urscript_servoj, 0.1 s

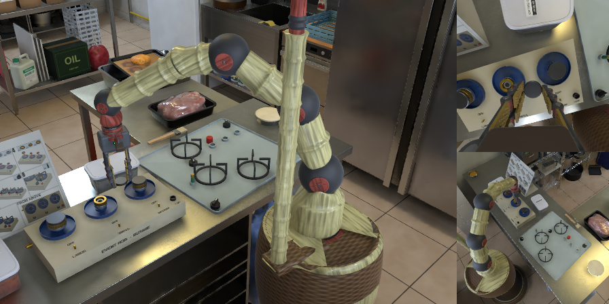R joints -43 22 25 76 0 58 49, 508 439 1051, 0 -1 -100, -10 -99 1, 41. Torso joints 254. Camera -733 832 1960, 70 -46 -54, -55 -84 1
servoj([-0.7455, 0.3763, 0.4343, 1.3210, -0.0078, 1.0143, 0.8512])
rq_move(175)
set_torso([0.254])

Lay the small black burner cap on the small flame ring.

servoj([-0.7954, 0.4899, 0.3978, 1.2029, 0.0024, 1.0386, 0.7040])
rq_move(191)
